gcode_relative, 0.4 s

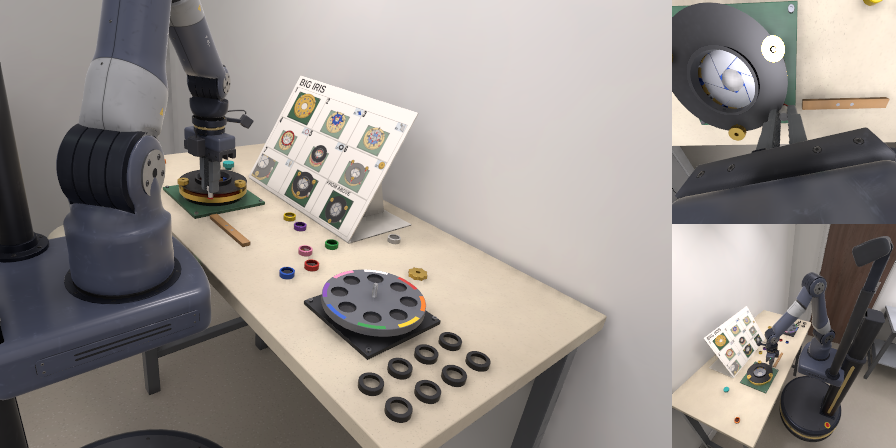R 316 251 64, 0 1 -100, 27 -96 -1, 13. Base. Camera -109 -676 468, 59 68 -43, 78 -61 9

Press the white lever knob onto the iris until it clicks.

G91 G1 X-1.4 Y0.5 Z-1.5 A-0.2 B0.0 C0.0 S25.4
